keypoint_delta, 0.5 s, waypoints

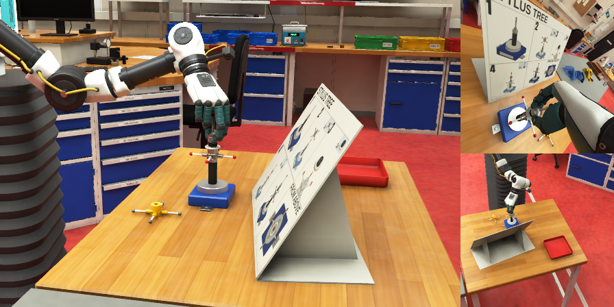R -31 285 1142, 0 100 0, 52 0 -86, 12, tips 10 33 123, 23 57 124, 6 63 125, -10 43 56, -22 41 51. Base. Camera 437, 0 28 96, 100 -2 0

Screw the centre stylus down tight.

R499500498506499489493499508t511523492i498491497m499486494r500500501l501499501 B500500500
